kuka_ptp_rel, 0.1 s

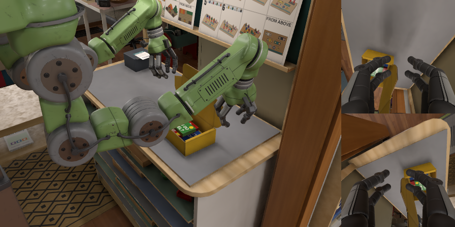R joints 18 -3 76 47 77 -150 -101, 547 -281 172, 16 20 -97, -88 47 -5, 35, tips 19 -26 147, 18 26 146, -18 25 146, -18 -26 146. L joints -5 15 60 43 72 -145 -102, 602 95 171, 8 -24 -97, 98 17 4, 36, tips 18 28 146, 18 -24 146, -18 -24 146, -18 24 146. Torso joints 671. Base. Camera -107 -735 718, 54 62 -56, 74 -67 -2

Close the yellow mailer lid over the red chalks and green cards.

R: PTP_REL {A1 -0.04, A2 -0.18, A3 0.00, A4 0.33, A5 0.13, A6 -0.06, A7 -0.65}
R: GRIP(35.7)
L: PTP_REL {A1 -0.15, A2 0.23, A3 -0.31, A4 0.19, A5 -0.21, A6 0.24, A7 -0.76}
L: GRIP(31.4)
L: SET_thumb({thumb_x 0.0, thumb_y 9.9, thumb_z 2.0})
L: SET_index({index_x 0.0, index_y -11.5, index_z 3.3})
L: SET_middle({middle_x 0.0, middle_y -10.4, middle_z 3.2})
L: SET_ring({ring_x 0.0, ring_y 10.4, ring_z 3.2})
